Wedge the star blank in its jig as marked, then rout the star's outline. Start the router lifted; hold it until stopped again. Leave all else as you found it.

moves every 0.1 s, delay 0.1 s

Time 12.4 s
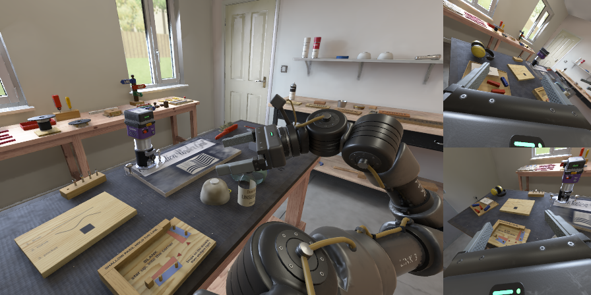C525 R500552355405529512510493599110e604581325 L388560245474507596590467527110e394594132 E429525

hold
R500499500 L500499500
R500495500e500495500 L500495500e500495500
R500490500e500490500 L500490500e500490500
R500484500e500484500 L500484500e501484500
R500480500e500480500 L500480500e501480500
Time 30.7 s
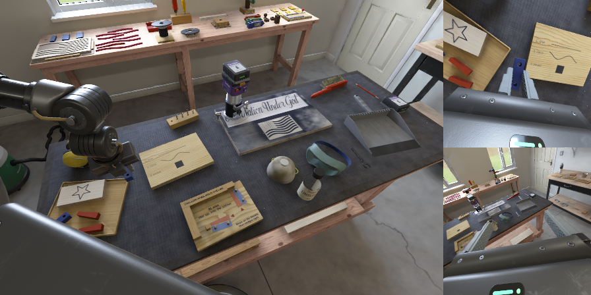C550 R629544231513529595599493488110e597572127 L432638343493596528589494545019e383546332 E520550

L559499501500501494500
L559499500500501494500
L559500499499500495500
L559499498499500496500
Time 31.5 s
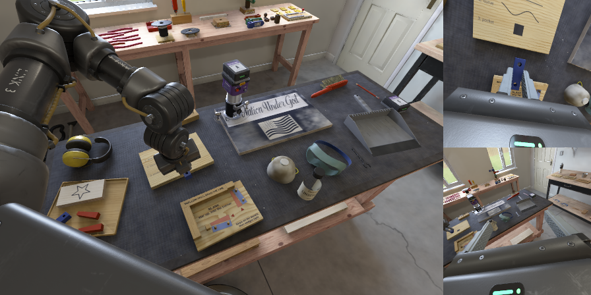C550 R629543231513529595599493488110e597571127 L478637342502596527588486545019e433539351 E520550

L556496496500498501500
L556496495500498502500
L556499494499497503500
L554504493499497504500e565497485
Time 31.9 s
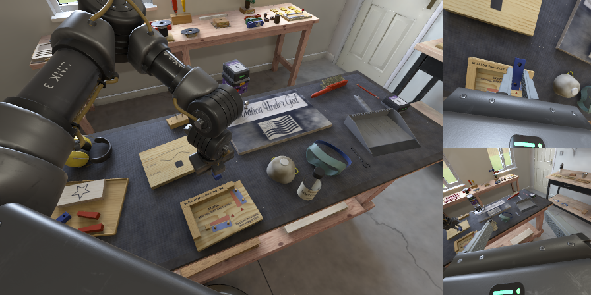C550 R629543231513529595599493488110e598571127 L500636340498596527587489548019e460536350 E520550

L548515491500497506500e568501480
L540527489500497507500e563514479
L525538487500497507500e549530483
L511540488501497506500e536535486
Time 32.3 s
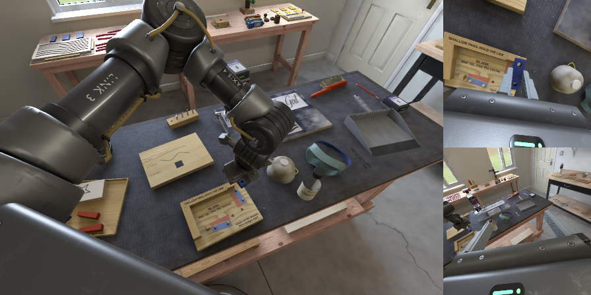C550 R629543231513529595599494488110e597572127 L516645336488596526585497552019e483541343 E520550

L501533491501498504500
L498522494500499503500
L497511497
hold
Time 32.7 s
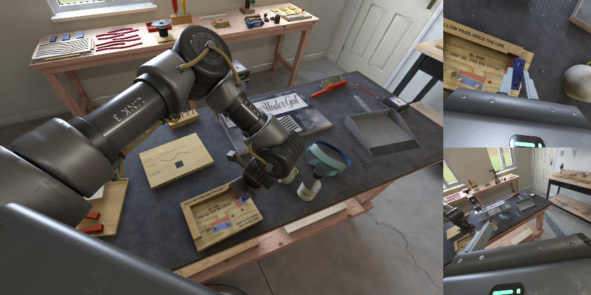C550 R629543230513529595599493488110e597572127 L517655334483595526584501554019e490550340 E520550

hold
hold
hold
L499503501
L498506501
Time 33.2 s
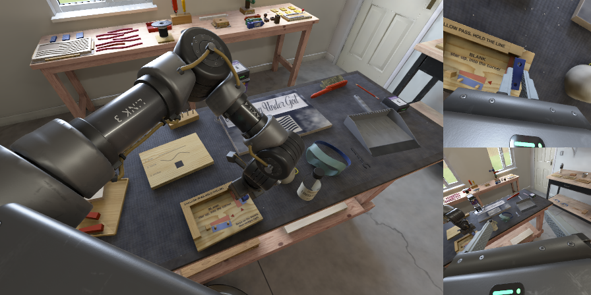C550 R629544230513529595599493488110e597572127 L516656334483595526584501554019e490550340 E520550

L498509501500501500500
L499509501
L500509501
L500509500
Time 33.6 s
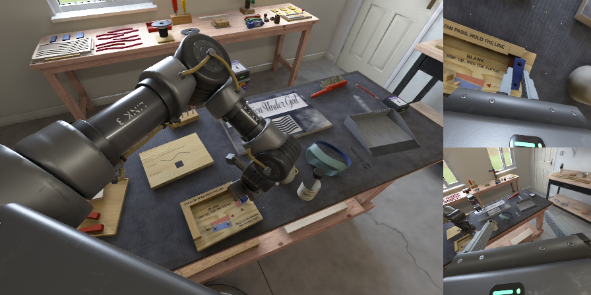C550 R629544231513529595599493488110e597572127 L516659334483595526585501553019e490553340 E520550

L500508500
L500506500
L500503500
hold
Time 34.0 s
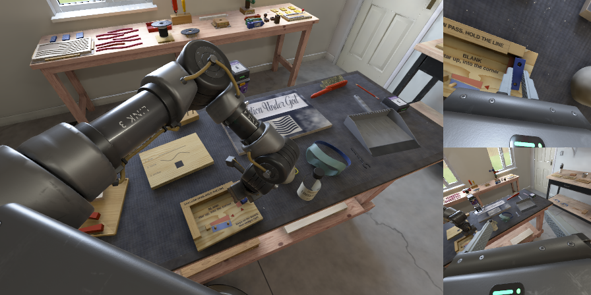C550 R629544231513529595599493488110e597572127 L516662334483595526585501553019e490555340 E520550

hold
L500501500500500500511
hold
hold
hold
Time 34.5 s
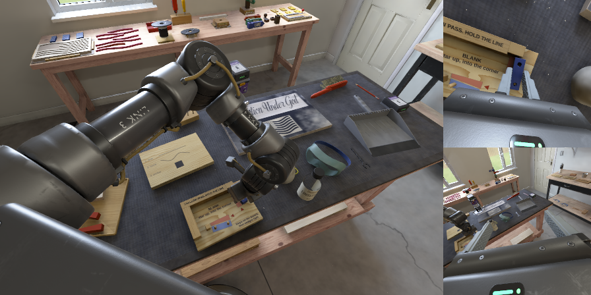C550 R629544231513529595599493488110e597572127 L516662334483595526585501553030e490555340 E520550

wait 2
L499498500
L500494500
L500489500
L500484500
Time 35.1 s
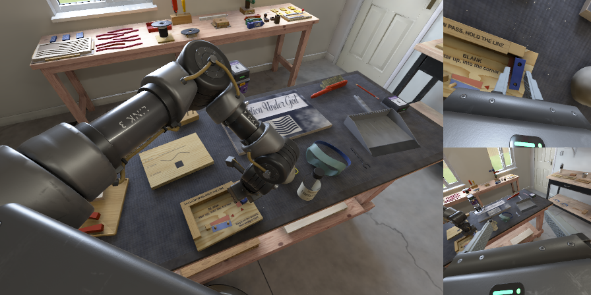C550 R629544231513529595599493488110e597572127 L516661334483595526585501553030e490554340 E520550

L500483500
L500486500
L499492500
hold
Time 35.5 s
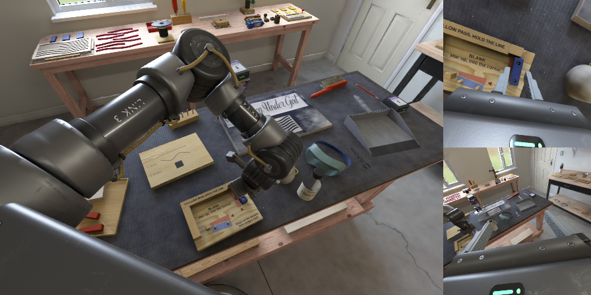C550 R629544231513529595599493488110e597572127 L516655334483595526585501553030e489550340 E520550

L500499500
hold
L500500500
L499499500500500499540
L497495500500500499540
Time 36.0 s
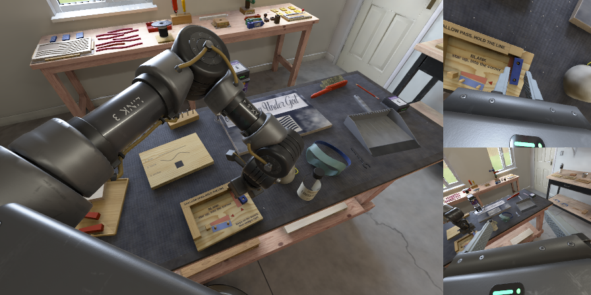C550 R629544231513529595599493488110e597572127 L516654334483595526585501553030e489549340 E520550

L494487501500500498540
L487475502500500497540e483475507
L479465504500500495500
L469461506500497493500
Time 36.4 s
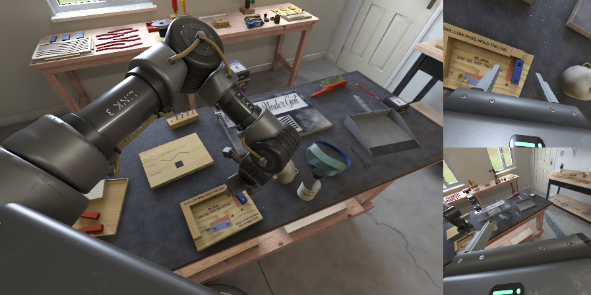C550 R629543230513529595599494488110e597572127 L513647334486596526585498553086e482541343 E520550

L460463509500494493500
L452472512501491493500
L447481514501488494500
L445490515501485494500e435490509
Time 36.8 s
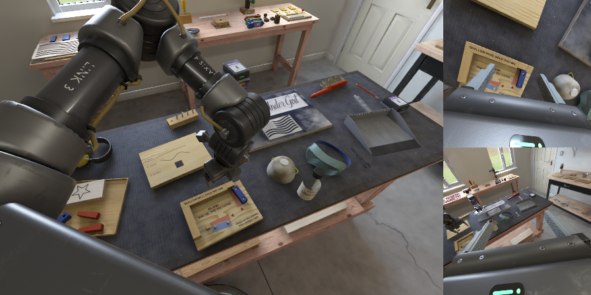C550 R629543231513529595599493488110e598572127 L497634338494596526579489560090e459531349 E520550

L444495516501484494500e434494505
L443498516501483495500
L443499515501483495500
L442501514501483496500
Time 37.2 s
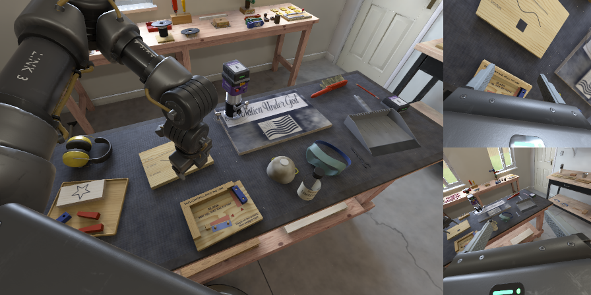C550 R629543231513529595599494488110e597572127 L474632344496596526563482576090e431530350 E520550

L442502513501483496500
L441503511501483497500e431506481
L440504508500483498500
L441505505499483499500
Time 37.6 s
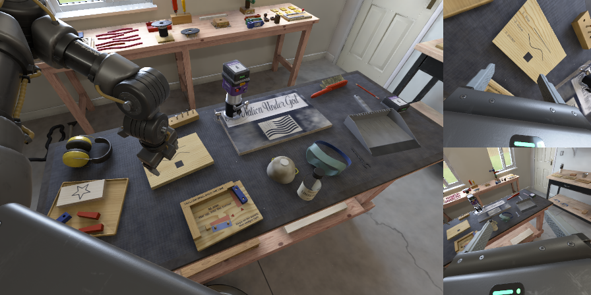C550 R629543230513529595599493488110e598571127 L452633349495596527543478588090e404532342 E520550

L441507503499483500500
L441509501499484502500e445521469
L441510498498484503500e451521468
L441512494497484503500e459518468
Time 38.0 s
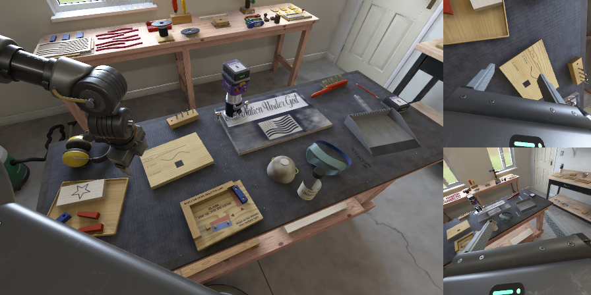C550 R629543231513529595599493488110e598571127 L428636350489597523522480596090e381540330 E520550

L441514491496484504500
L441515489495485505500
L442515488495485506500
L443517487495485506500
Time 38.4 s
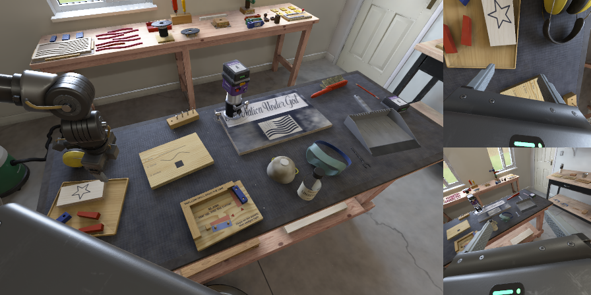C550 R629543231513529595599493488110e598572127 L405641346480597514502486599090e368546318 E520550

L445519485494485506500
L451521482493486506500
L461522480492487506500e495512494
Re500500500 L476518482493491505500e500511501
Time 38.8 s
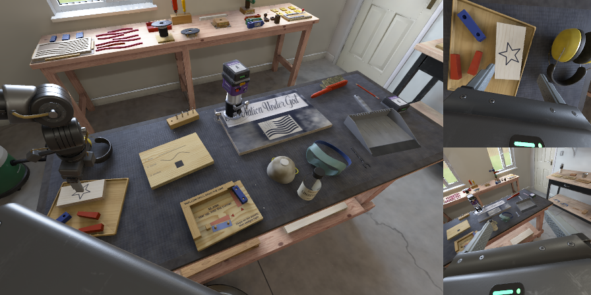C550 R629543231513529595599493488110e598572127 L384649340471596500483495598090e363551311 E520550

L488513487495495504500e503508504
L497506493497498502500
hold
hold
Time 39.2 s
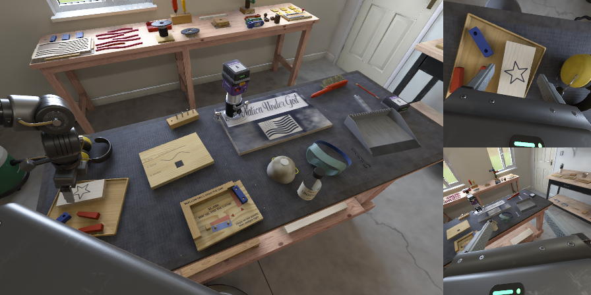C550 R629543230513529595599493488110e598571127 L379654335467594492476500597090e364553312 E520550

L500500500
hold
L500502500
L501506501
L501512501
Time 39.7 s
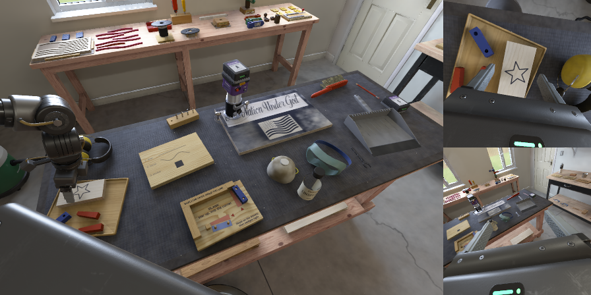C550 R629543231513529595599493488110e598571127 L380654335467594492476500597090e364553312 E520550

L500517501
L500517500
L500514500e502508502
L500509500
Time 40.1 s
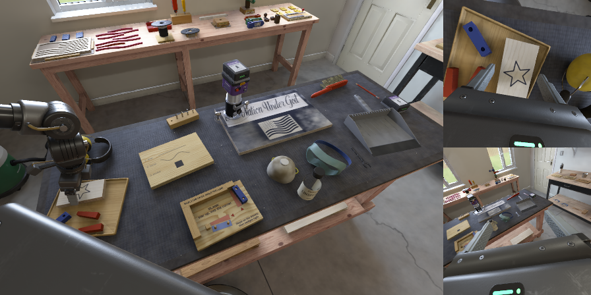C550 R629543230513529595599493488110e598571127 L380660335467594492476500597090e366555315 E520550

hold
hold
hold
L500500500500500500460
L500500500500500500460
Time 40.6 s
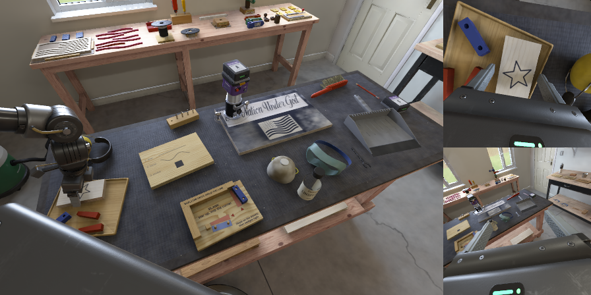C550 R629543231513529595599493488110e598571127 L380662335467594492476500597090e366556315 E520550

L500500500500500500460
L500500499500500500460
L500500500500500500460
L500500500500500500490
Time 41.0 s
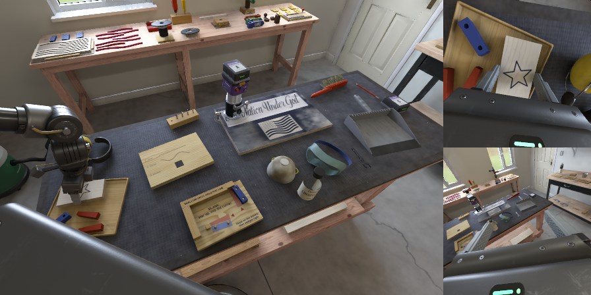C550 R629543231513529595599493488110e598571127 L380662335467594492476500597071e366556315 E520550

L500498500500500500490
L500495500500500500490
L500490500
L501484500
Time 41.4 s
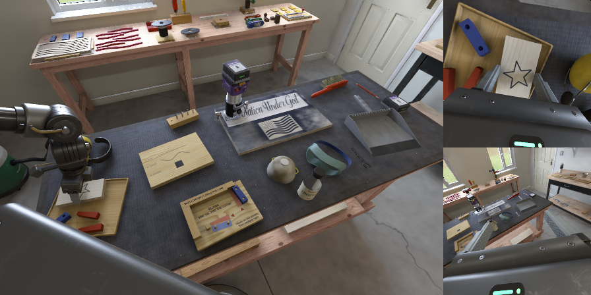C550 R629543230513529595599493488110e598571127 L380660335467594492476500597071e366556314 E520550

L500482500
L500485500
L500491500
L500496500
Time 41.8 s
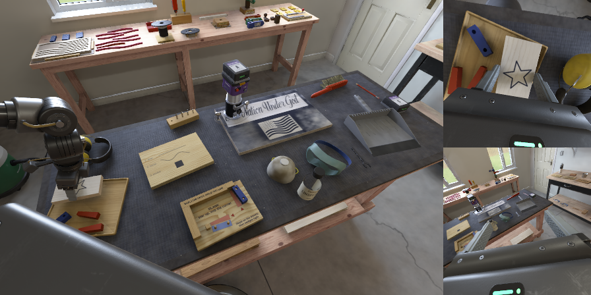C550 R629543231513529595599493488110e598571127 L380655335467594492476500597071e364554312 E520550

hold
hold
hold
L503495502501502500500
L506491504501505500500
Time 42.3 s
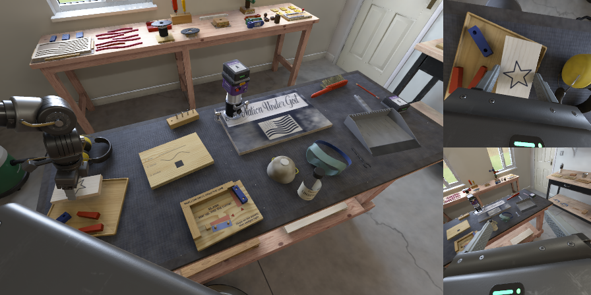C550 R629543231513529595599493488110e598571127 L380654335467594492476500597071e364554312 E520550

L511483508501510499500
L515477511502514499500
Re500499500 L518471514502518499500e501488501
L520469516502519499500e503482503
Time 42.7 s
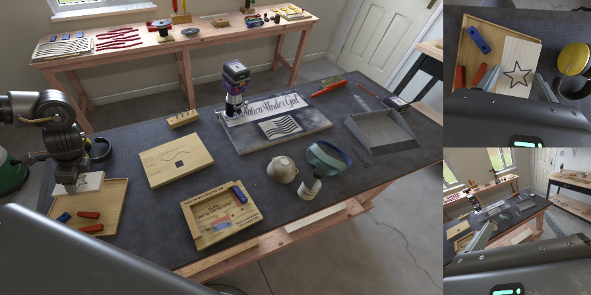C550 R629543231513529595599493488110e598571127 L384647339467595499491498600071e364552311 E520550

L524470518502520498500e506480507
L526474518502520498500e508482509
L529480519502520498500
L532484521503520498500
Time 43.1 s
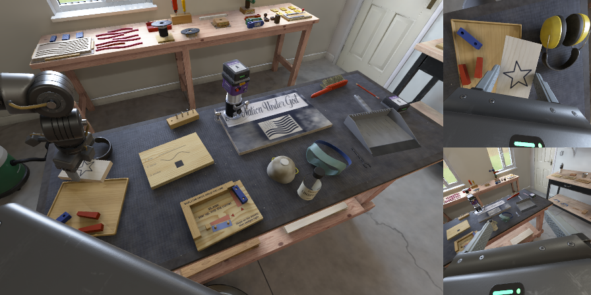C550 R629543231513529595599493488110e598571127 L393636346471595510518495598071e367545315 E520550

L536489523503520498500
L539493524502520498500
L541497524502520498500
L542500524502520498500
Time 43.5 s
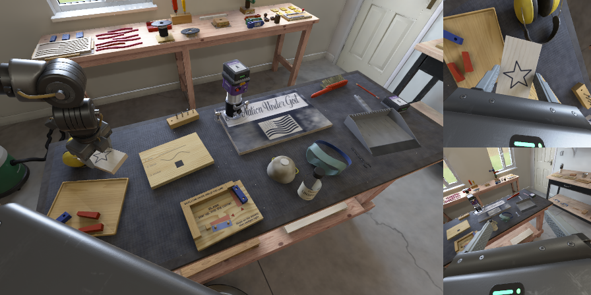C550 R629543230513529595599493488110e598571127 L410633356478595521547491588071e374541323 E520550

L542500524502520497500e522494520
L542500523502520497500e521494518
L541499520502520498500e521495517
L540499516502520499500e521497516
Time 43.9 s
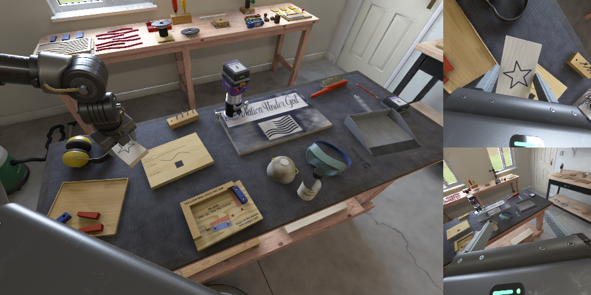C550 R629543230513529595599493488110e598572127 L424633364487595528566488574071e383539331 E520550

L540497513502520499500e521497515
L540497509502520499500e519497513
L538496505502521500500
L536496501501521501500
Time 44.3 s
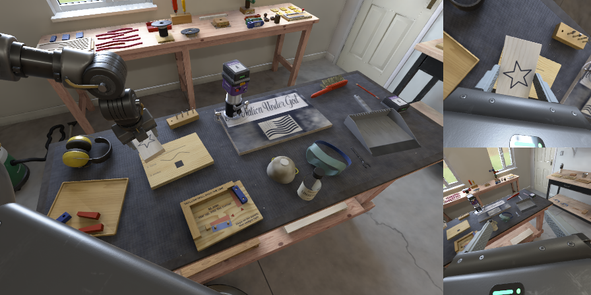C550 R629543231513529595599493488110e597571127 L440633369496595532584486553071e391538337 E520550

L536494497501520502500
L535494494501520502500
L533493491501520502500
L532493488501520502500e522493509
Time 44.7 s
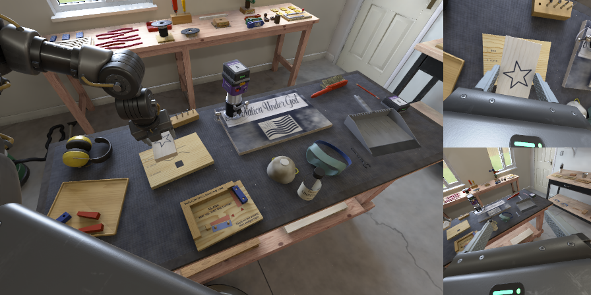C550 R629543230513529595599493488110e597571127 L454631368503594534595488527071e399537341 E520550

L532492484501520503500e526490510
L530491482502519504500e525488509
L530491481501520504500e526489508
L530491481501520504500
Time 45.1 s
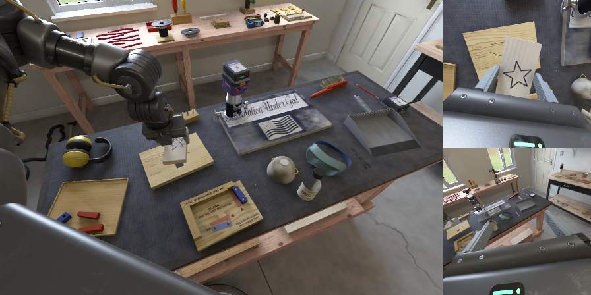C550 R629543230513529595599493488110e598571127 L466627362508594534600492500071e409533345 E520550

L531491480501520504500
L530492480501520504500
L530492481501519504500
L530492481501519503500
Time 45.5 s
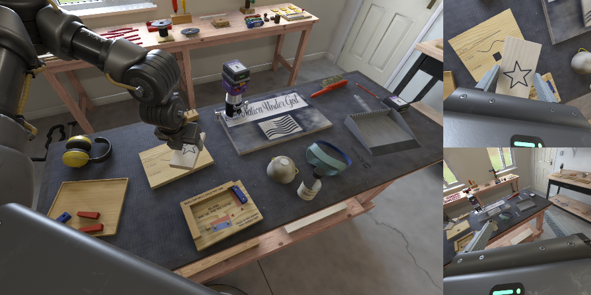C550 R629543231513529595599493488110e598571127 L478624354512594533596498473071e421529348 E520550

L530493480501520503500
L528496479501520503500
L524503477501520503500e530499503
L521511475502520503500e531504504
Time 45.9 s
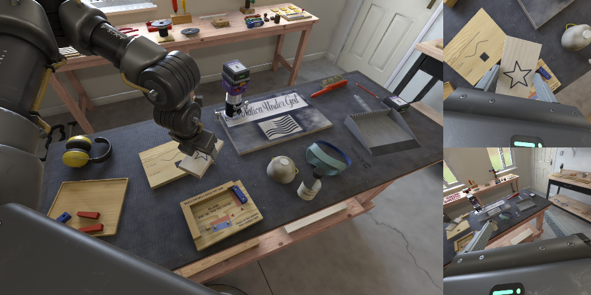C550 R629543231513529595599493488110e597571127 L490622346516594531586502448071e433528349 E520550

L517521474502520502500
L514529472501520501500
L509537470501520501500
L505543469501520501500
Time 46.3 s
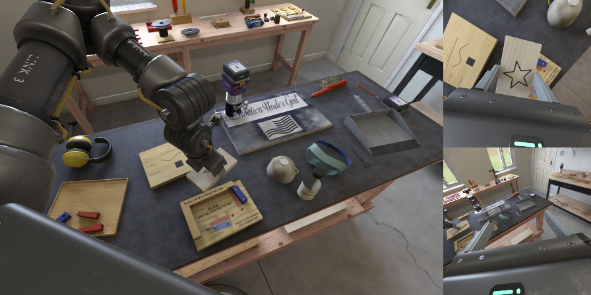C550 R629543231513529595599494488110e597571127 L496631336521594528568506427071e442537352 E520550

L503545469501519500500
L502542472500517500500
L501532479500512500500
L500520486500508500500e499524498
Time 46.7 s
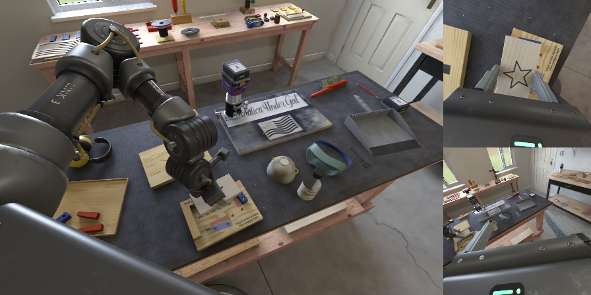C550 R629543230513529595599493488110e597571127 L498648324527594523548507413071e445557353 E520550

L500509493e500510499
L500503497e500503500
Le500499501
hold
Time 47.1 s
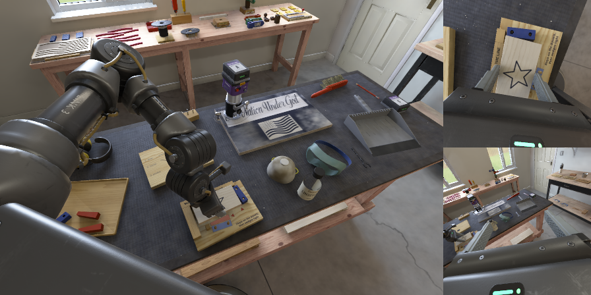C550 R629543231513529595599493488110e597571127 L498652322528594521544507410071e445560352 E520550

hold
L499503501
L498508501
L498512501
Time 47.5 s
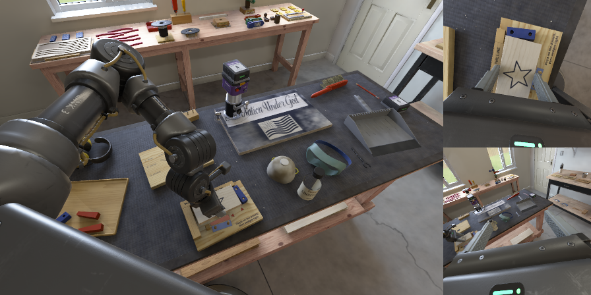C550 R629543231513529595599493488110e597571127 L498653322528594521544507410071e444561352 E520550

L499512500
L499510500
L498508500
L497505501
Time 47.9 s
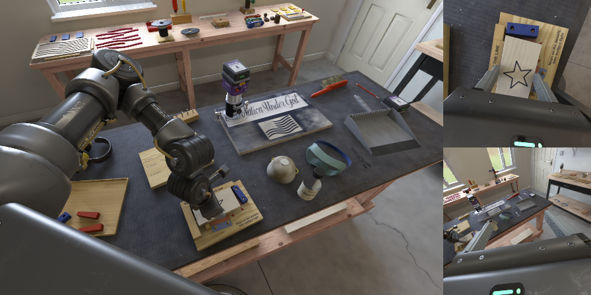C550 R629543230513529595599493488110e598571127 L497658322528594521544507410071e441566352 E520550

L496501501
L497500501
hold
L500500501501500500500
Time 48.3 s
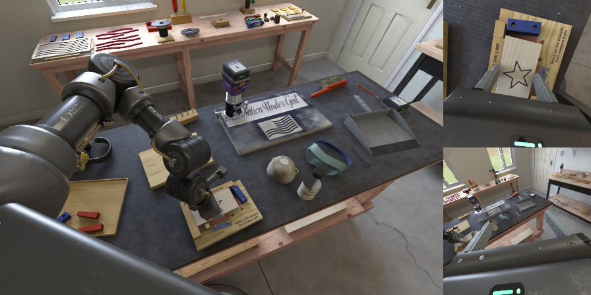C550 R629543231513529595599493488110e597571127 L496659323528594521544507410071e439567352 E520550

hold
L500499500
hold
hold
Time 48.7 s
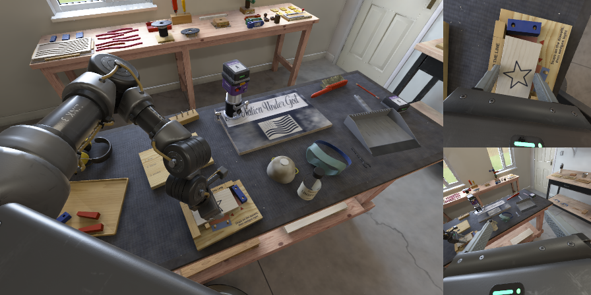C550 R629543231513529595599493488110e597571127 L496659323528593522544508410071e440567352 E520550

L500500500500500500510
L500500500500500500509
hold
hold
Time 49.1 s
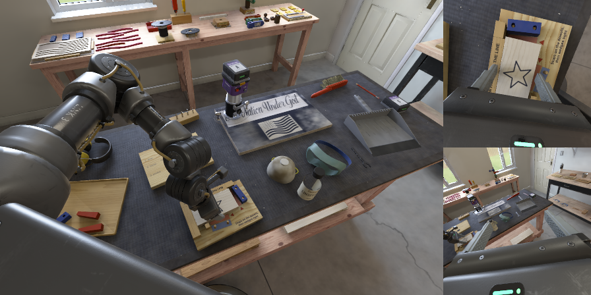C550 R629543231513529595599493488110e597571127 L496659323528593522544508410080e440567352 E520550

L499500501
L498500502
L498500503
L499499503
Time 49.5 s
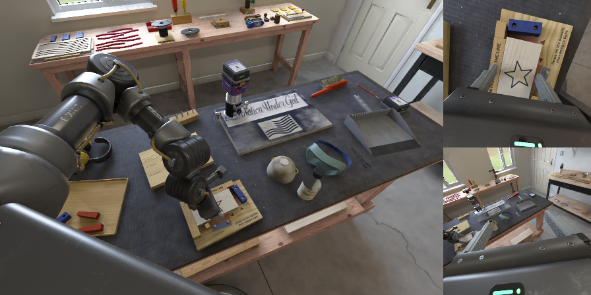C550 R629543231513529595599493488110e597571127 L496659323528593522544508410080e438567352 E520550

L499494502
L500486500
L500482499
L500483499
